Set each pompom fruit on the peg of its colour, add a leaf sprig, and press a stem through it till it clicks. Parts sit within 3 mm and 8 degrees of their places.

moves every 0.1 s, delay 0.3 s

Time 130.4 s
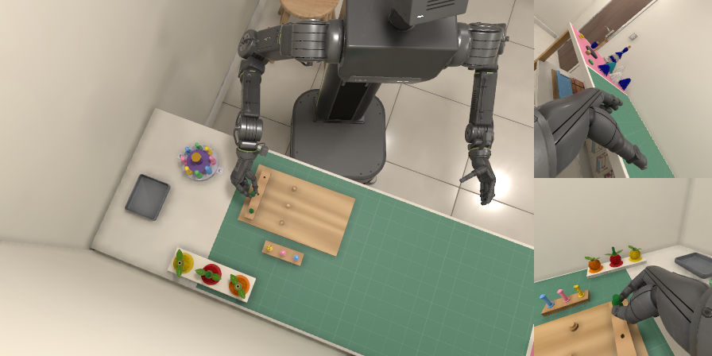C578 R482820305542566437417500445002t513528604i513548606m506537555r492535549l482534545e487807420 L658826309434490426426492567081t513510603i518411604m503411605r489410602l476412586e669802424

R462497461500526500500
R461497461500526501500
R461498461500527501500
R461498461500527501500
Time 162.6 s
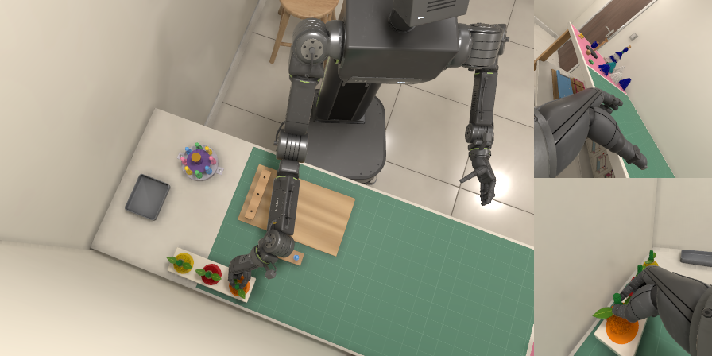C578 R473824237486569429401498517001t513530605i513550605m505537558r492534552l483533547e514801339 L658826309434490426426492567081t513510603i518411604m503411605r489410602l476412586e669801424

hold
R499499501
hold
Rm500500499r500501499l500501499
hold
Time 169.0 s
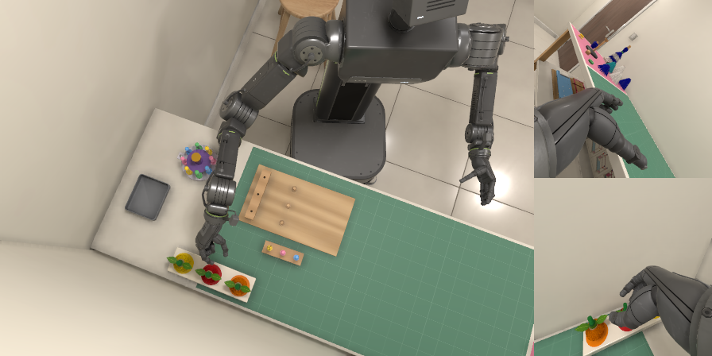C578 R462797257534570437413498450017t512518605i512560605m506536562r492534555l482533550e475798365 L658826309434490426426492567081t513510603i518411604m503411605r489410602l476412586e669801424

done
